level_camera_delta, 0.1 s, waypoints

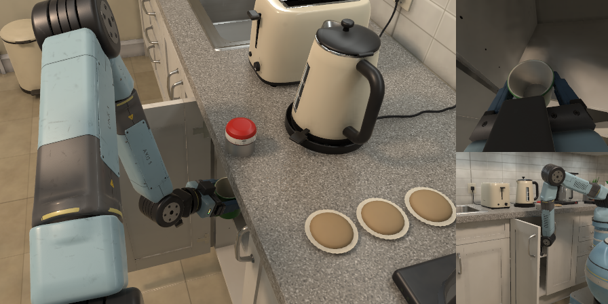R 27 860 729, 72 42 54, 60 0 -80, 79. Camera 1489, 2 69 72, 100 -3 0

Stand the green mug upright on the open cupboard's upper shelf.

R552512537500500500490
